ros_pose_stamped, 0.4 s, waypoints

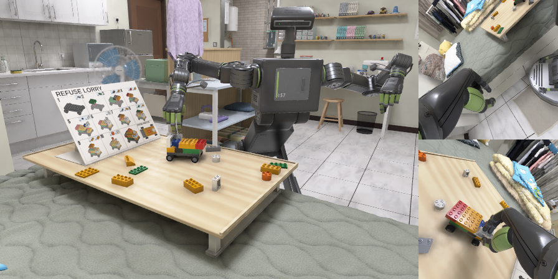R 219 -514 220, 1 -1 -100, 95 -31 1, 13, tips 15 32 124, 23 59 125, 6 61 125, -10 41 66, -22 39 59. L 233 359 275, -1 0 -100, -64 77 0, 6, tips 15 -32 125, 16 -62 125, 6 -43 75, -10 -40 66, -22 -39 60. Base. Camera 1380 -559 529, -95 14 -29, 14 99 0
right_pose: {position: {x: 0.2192, y: -0.5140, z: 0.2196}, orientation: {x: 0.810, y: 0.586, z: 0.002, w: 0.007}}
right_gripper: {position: 0.0129}
right_thumb: {thumb_x: 0.0148, thumb_y: 0.0323, thumb_z: 0.1243}
right_index: {index_x: 0.0234, index_y: 0.0590, index_z: 0.1249}
right_middle: {middle_x: 0.0061, middle_y: 0.0614, middle_z: 0.1250}
right_ring: {ring_x: -0.0097, ring_y: 0.0406, ring_z: 0.0662}
right_little: {little_x: -0.0215, little_y: 0.0392, little_z: 0.0593}
left_pose: {position: {x: 0.2334, y: 0.3590, z: 0.2749}, orientation: {x: 0.343, y: -0.939, z: 0.000, w: 0.003}}
left_gripper: {position: 0.0059}
left_thumb: {thumb_x: 0.0147, thumb_y: -0.0317, thumb_z: 0.1246}
left_index: {index_x: 0.0156, index_y: -0.0617, index_z: 0.1251}
left_middle: {middle_x: 0.0063, middle_y: -0.0434, middle_z: 0.0748}
left_ring: {ring_x: -0.0100, ring_y: -0.0401, ring_z: 0.0664}
left_little: {little_x: -0.0216, little_y: -0.0388, little_z: 0.0601}
base: {forward: 0.0000, left: 0.0000, turn_left: 0.000}

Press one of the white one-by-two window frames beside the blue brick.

right_pose: {position: {x: 0.2179, y: -0.5143, z: 0.2177}, orientation: {x: 0.810, y: 0.586, z: -0.001, w: 0.004}}
right_gripper: {position: 0.0192}
right_thumb: {thumb_x: 0.0148, thumb_y: 0.0314, thumb_z: 0.1243}
right_index: {index_x: 0.0244, index_y: 0.0660, index_z: 0.1269}
right_middle: {middle_x: 0.0070, middle_y: 0.0652, middle_z: 0.1260}
right_ring: {ring_x: -0.0097, ring_y: 0.0406, ring_z: 0.0663}
right_little: {little_x: -0.0214, little_y: 0.0395, little_z: 0.0590}
left_pose: {position: {x: 0.2334, y: 0.3587, z: 0.2751}, orientation: {x: 0.343, y: -0.939, z: 0.000, w: 0.003}}
left_gripper: {position: 0.0061}
left_thumb: {thumb_x: 0.0145, thumb_y: -0.0320, thumb_z: 0.1246}
left_index: {index_x: 0.0155, index_y: -0.0627, index_z: 0.1252}
left_middle: {middle_x: 0.0062, middle_y: -0.0433, middle_z: 0.0749}
left_ring: {ring_x: -0.0098, ring_y: -0.0401, ring_z: 0.0660}
left_little: {little_x: -0.0214, little_y: -0.0388, little_z: 0.0602}
base: {forward: -0.0001, left: -0.0001, turn_left: 0.000}
